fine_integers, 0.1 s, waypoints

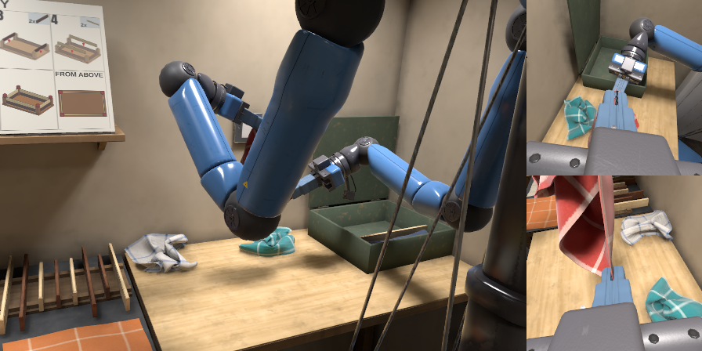R 507 -3 215, 15 87 -47, 99 -12 10, 2. L 496 117 396, 16 -89 -43, -99 -13 -9, 3. Base. Camera -424 577 549, 85 -45 -26, -45 -89 5
50705,-312,21458,-16464,-15527,-10844,197,49581,11742,39610,16239,-15039,11178,274,0,0,0

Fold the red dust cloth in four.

50956,-1579,22210,-17185,-16352,-10844,0,49839,12672,38854,16868,-15849,11323,240,30,0,0
